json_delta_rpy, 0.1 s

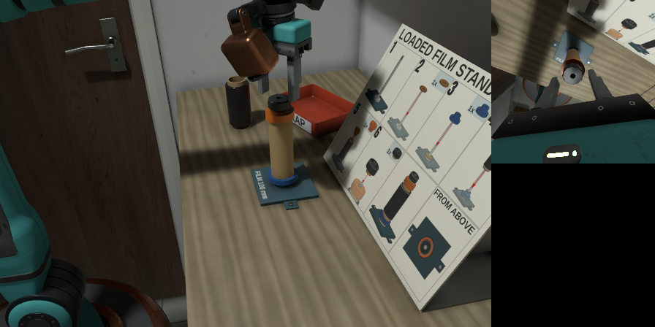R 578 -57 1062, 0 0 -100, 59 -81 0, 56. Camera 384 -800 1391, 14 84 -53, 97 -21 -8

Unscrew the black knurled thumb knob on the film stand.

{"arm": {"position": {"x": 0.0, "y": 0.3, "z": -5.3}, "rotation": {"roll": -0.1, "pitch": -0.1, "yaw": -5.6}}}
